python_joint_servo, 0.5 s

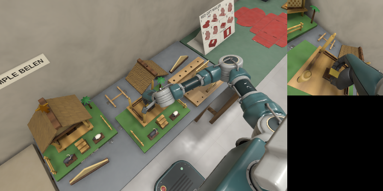R joints 71 44 -92 116 37 -78 83, 510 -86 101, -6 -2 -100, 100 -7 -6, 21, tips 15 28 124, 24 64 126, 6 65 125, -9 40 62, -20 38 54. Torso joints 741. Base. Camera 213 198 897, 39 -33 -86, -67 -74 -2
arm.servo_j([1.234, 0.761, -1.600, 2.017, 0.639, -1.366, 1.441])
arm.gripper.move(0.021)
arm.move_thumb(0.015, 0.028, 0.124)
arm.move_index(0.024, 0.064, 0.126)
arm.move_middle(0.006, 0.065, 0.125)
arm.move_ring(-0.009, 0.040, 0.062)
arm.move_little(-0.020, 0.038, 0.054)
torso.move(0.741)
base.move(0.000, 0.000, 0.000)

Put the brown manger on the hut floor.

arm.servo_j([1.184, 0.815, -1.602, 2.070, 0.516, -1.297, 1.505])
arm.gripper.move(0.006)
arm.move_thumb(0.016, 0.044, 0.119)
arm.move_index(0.023, 0.055, 0.123)
arm.move_middle(0.006, 0.059, 0.122)
arm.move_ring(-0.010, 0.041, 0.063)
